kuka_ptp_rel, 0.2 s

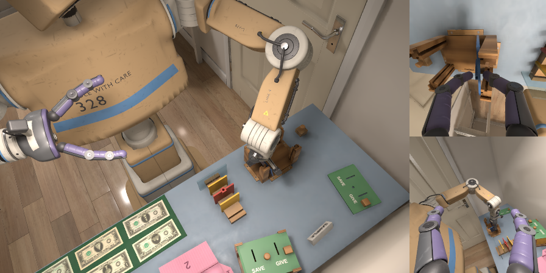R joints 73 48 -34 144 -45 4 -132, 280 -31 1349, 15 98 -14, 89 -20 -41, 126, tips 0 -74 146, 0 74 147. L joints 91 25 -130 92 -67 7 -111, 324 315 877, -23 20 -95, 2 -98 -21, 18, tips 0 18 146, 0 -17 146. Torso joints 595. Base. Camera 656 15 1770, -49 17 -86, 50 86 -11

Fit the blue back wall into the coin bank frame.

L: PTP_REL {A1 -0.02, A2 -0.01, A3 0.00, A4 -0.05, A5 0.00, A6 0.01, A7 -0.03}
L: GRIP(9.0)
L: SET_thumb({thumb_x 0.0, thumb_y -4.7, thumb_z 0.7})
L: SET_index({index_x 0.0, index_y 4.3, index_z -0.1})
